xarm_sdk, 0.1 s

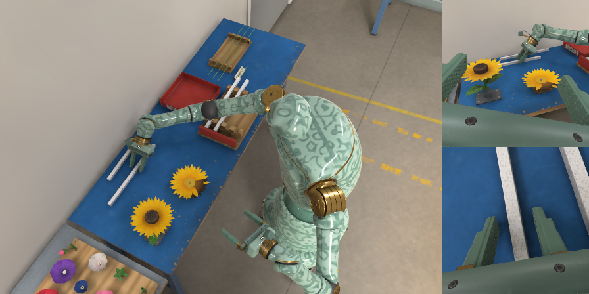R 765 -287 17, 47 46 -75, 70 -72 -1, 42. L 459 228 313, 51 -86 -7, -83 -47 -31, 110. Base. Camera 622 754 1621, -13 -53 -84, -96 29 -4
right.set_servo_cartesian([765.1, -286.7, 17.0, -179.1, -41.0, 43.4])
right.set_gripper_position(323)
left.set_servo_cartesian([458.5, 227.9, 312.9, -102.6, -71.4, -137.2])
left.set_gripper_position(850)
base.move(0.0, 0.0, 0.0)

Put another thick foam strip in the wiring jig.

right.set_servo_cartesian([765.2, -287.3, 17.3, -179.2, -41.0, 43.4])
left.set_servo_cartesian([458.4, 227.8, 313.1, -102.5, -71.4, -137.3])
